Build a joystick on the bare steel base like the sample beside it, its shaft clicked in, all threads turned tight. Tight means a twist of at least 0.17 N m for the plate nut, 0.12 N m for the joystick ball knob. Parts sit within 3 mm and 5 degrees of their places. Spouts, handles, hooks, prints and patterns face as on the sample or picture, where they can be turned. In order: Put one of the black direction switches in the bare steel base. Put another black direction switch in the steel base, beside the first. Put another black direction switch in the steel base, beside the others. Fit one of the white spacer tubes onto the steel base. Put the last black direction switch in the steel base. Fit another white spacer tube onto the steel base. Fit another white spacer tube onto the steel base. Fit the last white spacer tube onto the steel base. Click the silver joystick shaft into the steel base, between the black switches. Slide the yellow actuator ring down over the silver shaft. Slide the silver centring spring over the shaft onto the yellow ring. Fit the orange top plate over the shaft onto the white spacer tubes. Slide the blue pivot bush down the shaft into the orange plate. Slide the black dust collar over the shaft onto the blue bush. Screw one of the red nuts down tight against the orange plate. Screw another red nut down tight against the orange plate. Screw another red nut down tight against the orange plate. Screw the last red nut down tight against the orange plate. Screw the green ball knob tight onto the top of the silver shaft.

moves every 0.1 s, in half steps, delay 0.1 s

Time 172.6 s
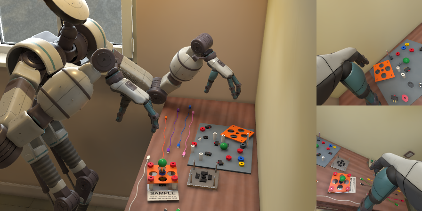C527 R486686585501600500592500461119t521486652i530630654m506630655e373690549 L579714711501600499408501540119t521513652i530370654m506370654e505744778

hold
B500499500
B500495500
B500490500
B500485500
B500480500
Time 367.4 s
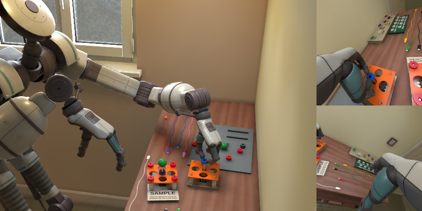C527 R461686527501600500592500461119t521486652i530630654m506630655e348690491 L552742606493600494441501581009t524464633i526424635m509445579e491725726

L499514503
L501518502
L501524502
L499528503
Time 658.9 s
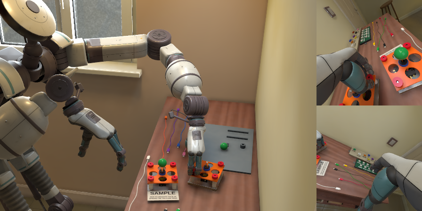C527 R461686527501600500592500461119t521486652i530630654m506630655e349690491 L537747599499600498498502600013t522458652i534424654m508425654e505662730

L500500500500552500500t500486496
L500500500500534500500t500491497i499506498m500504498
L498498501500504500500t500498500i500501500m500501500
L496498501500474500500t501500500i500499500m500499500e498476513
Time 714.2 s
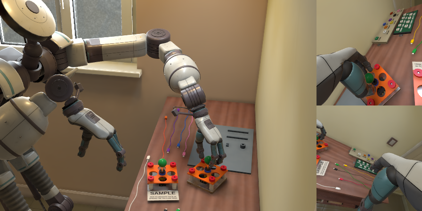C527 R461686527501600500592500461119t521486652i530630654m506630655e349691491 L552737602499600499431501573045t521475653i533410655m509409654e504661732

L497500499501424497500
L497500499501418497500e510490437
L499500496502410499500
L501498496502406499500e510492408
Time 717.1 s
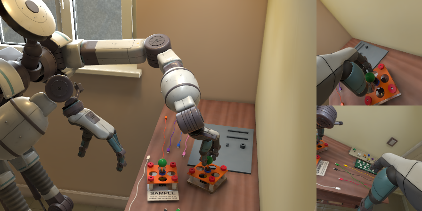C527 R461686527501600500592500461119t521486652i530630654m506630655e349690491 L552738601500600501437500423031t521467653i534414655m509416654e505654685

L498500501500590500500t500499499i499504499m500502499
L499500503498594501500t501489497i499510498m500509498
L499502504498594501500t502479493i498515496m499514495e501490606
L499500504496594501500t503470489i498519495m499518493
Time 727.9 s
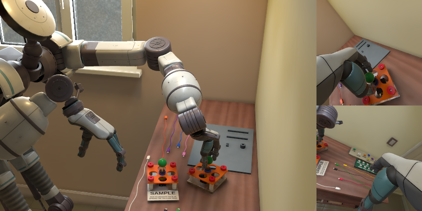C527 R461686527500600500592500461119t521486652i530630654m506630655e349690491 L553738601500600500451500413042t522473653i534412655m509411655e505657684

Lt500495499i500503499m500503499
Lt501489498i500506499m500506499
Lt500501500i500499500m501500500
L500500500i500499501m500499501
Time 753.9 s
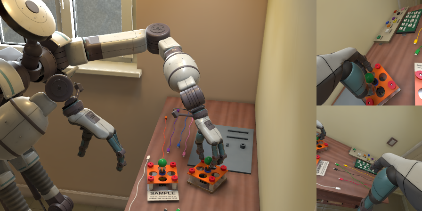C527 R461686527501600500592500461119t521486652i530630654m506630655e349691491 L552738602499600498428500569044t521474653i534410654m509410654e504655730

L499500498502422499500
L497502497502416499500e510494431
L499502498503410497500
L499500496504408499500e508496402
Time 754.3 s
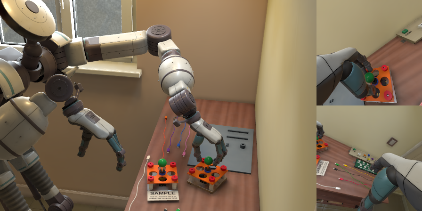C527 R461686527501600500592500461119t521486652i530630654m506630655e349691491 L552738602499600498402499521044t521474653i534410654m509410654e506654722

L497502497504406499500
L499500496504404501500e502504389
L499502498504404501500e496500387
L501498497504406501500
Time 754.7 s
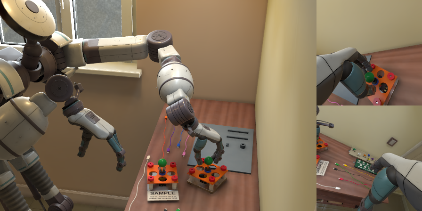C527 R461686527500600500592500461119t521486652i530630654m506630655e349691491 L552738602499600499410499457044t521474653i534410654m509410654e507655704

L501500497504412501500e492520403
L499504498504424501500t500497500i500502500m500502500e490520417
L500502500504442501500t500498500i500501500m500501500e489500432
L500500500503462501500t501489499i499505500m500505499e490492455
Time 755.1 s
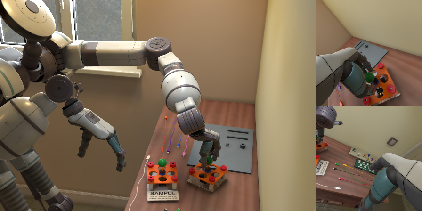C527 R461686527500600500592500461119t521486652i530630654m506630655e349691491 L552739601500600500448500415042t521473653i534411654m509411654e505657686

L500502500503482501500t500499500i500501500m500501500
Lt500496500i500502500m500502500
Lt501489498i500506499m500506499
L498500501500500500500t500502500i500499500m500499500
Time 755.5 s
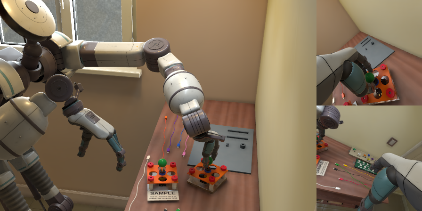C527 R461686527501600500592500461119t521486652i530630654m506630655e349691491 L552739601499600501458501409035t522468653i534413654m509413654e504656679

Li500500501m500499501
Lt499506501i500498501
L500500500500502500500t500502501m500500501
L500498500500512500500t500496501i500504500m500504500
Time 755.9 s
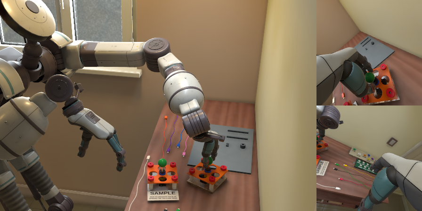C527 R461686527501600500592500461119t521486652i530630654m506630655e349691491 L552739601499600501458501409036t521470653i534413655m509413655e504656680

L500496500500526500500i500507499m500506499
L500496500499546498500t500494500m500506500e505476539
L498500501498566501500t500495499i500504499m500502499
L496502501498582501500t501487496i499506498m500505498e507470576
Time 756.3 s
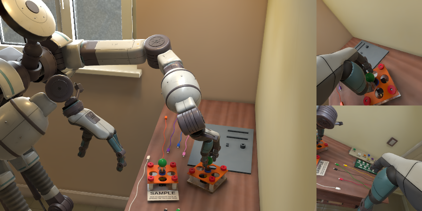C527 R461686527501600500592500461119t521486652i530630654m506630655e349691491 L552739601500600501439501421028t521466654i534417655m509418655e505654684

L499504503498590501500t502482494i499509497m500508496
L499502503498594501500e504478596
L499502504498594501500t502481494i498511497m500509496
L501502502498594501500t502478493i498512497m500510496e497488601
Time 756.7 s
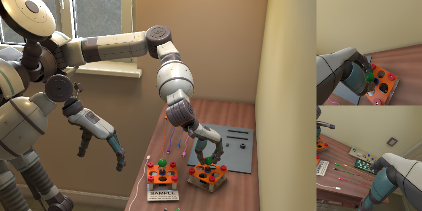C527 R461686527501600500592500461119t521486652i530630654m506630655e349691491 L552739602500600501404500472025t522464652i534418654m509418654e506649700

L503500503498594501500t502477493i498513497m500511496
L503500503498592501500e493502589
L503502501496588501500
L503502501496576501500t502478493e493510560
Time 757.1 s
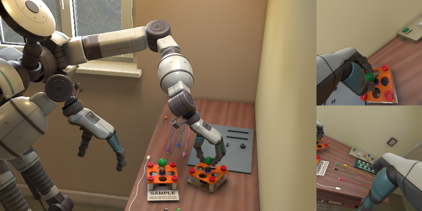C527 R461686527501600500592500461119t521486652i530630654m506630655e349691491 L552739602501600501407501536025t522464653i534418654m509419654e505648718

L503502501496564501500t502479494i498512497m499510497
L503502501499556503500t502480494i498511497m499509497
L502502499499554503500e498506518
L504502499499554503500t502481495m500508497
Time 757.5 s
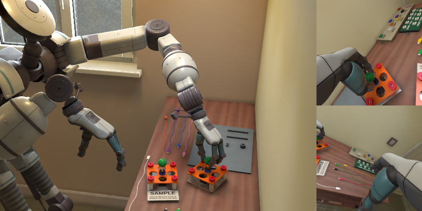C527 R461686527501600500592500461119t521486652i530630654m506630655e349690491 L552738602501600499432501573025t522464653i534418654m508419654e504649728

L502500499498554501500t502482495i499510497
L502502499498554501500
L502502499500556500500
L502502499501556502500
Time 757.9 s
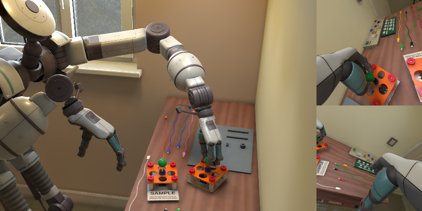C527 R461686527501600500592500461119t521486652i530630654m506630655e349690491 L553738602500600498463502593025t521464653i534418654m508419654e504654731

L502500499501556502500e506554487
L502502499501554502500
L500502500500554500500
L500502500500538500500
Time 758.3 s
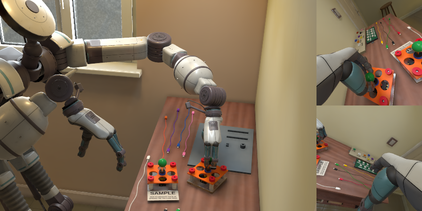C527 R461686527501600500592500461119t521486652i530630654m506630655e349690491 L553738602500600498501502600025t522464653i534418654m508419654e505664729

L500502500500518500500
hold
hold
hold
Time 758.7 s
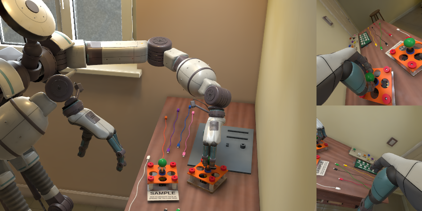C527 R461686527501600500592500461119t521486652i530630654m506630655e349690491 L553738602500600498513502599025t522464653i534418654m508419654e506669726

L500498500t501489497i499506498m500504498
L500496500500496500500t500498500i500501500m500501500
L498494501500486500500t500501500i500499500m500499500e499480509
L498494501500474500500
L498494501500460500500t500501500i500499500m500499500
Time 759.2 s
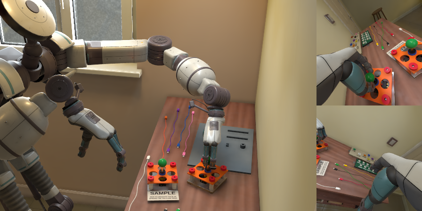C527 R461686527501600500592500461119t521486652i530630654m506630655e349690491 L553738602499600499507502600028t521466653i534417654m508418654e506668727

L497496499500448500500i500499500
L499498498500442500500t501504500i500496500m500496500e493436515
L500498500500440500500t501508500i499493500m500492500
L498500501499442498500i499495500m500493500
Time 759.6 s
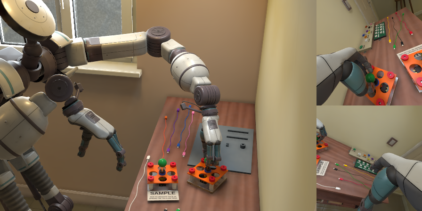C527 R461686527501600500592500461119t521486652i530630654m506630655e349691491 L553737602499600499472501596033t521468653i534414654m508415654e505658730

L497498499499444498500t500504500m501496500e496464495
L497502499500444500500e499488496
L499502498500440500500
L500502500500436500500
